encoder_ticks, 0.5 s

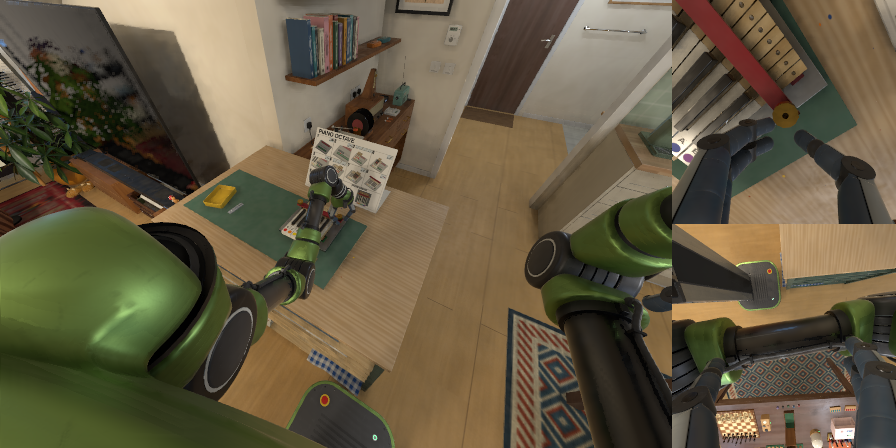R joints -3 76 130 -2 114 1, 271 -206 1447, 0 0 -100, 100 0 0, 126, tips 0 -75 146, 12 74 147, -12 74 147. L joints 17 33 80 33 -91 126, 671 343 976, -1 2 -100, 72 -69 -2, 21, tips 0 20 145, 12 -18 147, -12 -18 146. Torso joints 659. Base. Head 30 48. Camera 104 40 1663, 58 33 -75, 50 -87 0
2013,2912,3529,2024,3345,2065,126,0,-75,146,12,74,147,-12,74,147,2243,2418,2961,2427,1012,3480,21,0,20,145,12,-18,147,-12,-18,146,659,0,0,2048,2389,2594

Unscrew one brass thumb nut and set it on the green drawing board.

2011,2912,3528,2022,3346,2067,126,0,-75,146,12,74,147,-12,74,147,2272,2465,2875,2437,1029,3437,21,0,20,145,12,-18,146,-12,-18,146,659,0,0,2048,2389,2594
